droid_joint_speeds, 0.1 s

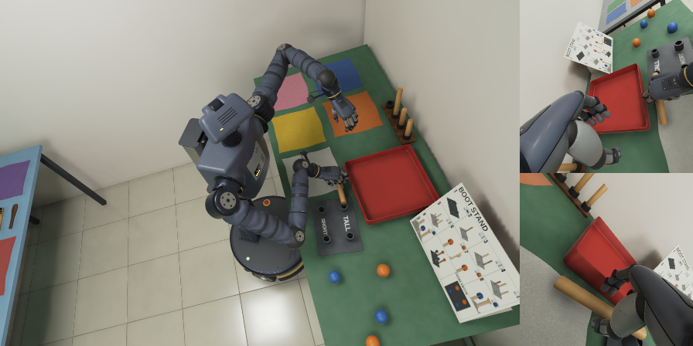R joints 47 2 -91 107 -5 -93 65, 414 130 50, 32 -8 -94, 86 44 25, 44, tips 15 18 125, 24 77 125, 6 76 126, -10 40 66, -22 39 60. L joints 106 90 -91 131 -85 65 -172, 404 291 273, 0 1 -100, -81 58 0, 50, tips 14 -14 124, 21 -79 126, 4 -79 125, -12 -80 122, -28 -82 110. Torso joints 698. Base. Camera 599 -632 1489, -33 43 -84, 93 31 -21

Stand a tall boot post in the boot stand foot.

[-0.04, 0.03, -0.02, -0.11, -0.05, 0.14, 0.03, 0.54, 0.000, 0.000, 0.000, 0.000, 0.000, 0.000, 0.000, 0.000, 0.000, 0.000, 0.000, 0.000, 0.000, 0.000, 0.000, 0.00, 0.00, 0.00, 0.00, 0.00, 0.00, 0.00, 0.48, 0.000, 0.000, 0.000, 0.000, 0.000, 0.000, 0.000, 0.000, 0.000, 0.000, 0.000, 0.000, 0.000, 0.000, 0.000, 0.000, 0.000, 0.000, 0.00]
